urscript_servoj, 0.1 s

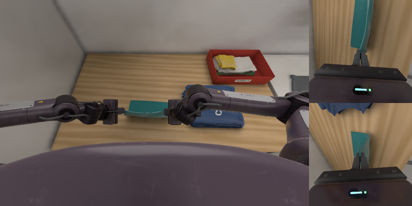R joints 56 44 -88 126 -64 -54 62, 381 -74 161, 44 15 -88, -90 0 -45, 3. L joints 84 73 -125 132 -22 -31 29, 382 170 160, 43 -31 -85, -89 0 -45, 3. Torso joints 875. Base. Head 0 62. Camera 119 1 747, 47 0 -88, 0 -100 0
servoj([0.9837, 0.7750, -1.5281, 2.2018, -1.1097, -0.9508, 1.0802]) # right
rq_move(248) # right
servoj([1.4702, 1.2718, -2.1804, 2.3001, -0.3896, -0.5435, 0.5074]) # left
rq_move(249) # left
set_torso([0.875])
set_base([0.000, 0.000, 0.0000])
set_head([0.0008, 1.0821])

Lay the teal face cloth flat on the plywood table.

servoj([0.9435, 0.7849, -1.5694, 2.2144, -1.0437, -0.9916, 1.0443]) # right
rq_move(255) # right
servoj([1.3611, 1.2956, -2.1531, 2.3078, -0.3313, -0.5678, 0.4360]) # left
rq_move(255) # left
set_base([0.000, 0.000, 0.0003])
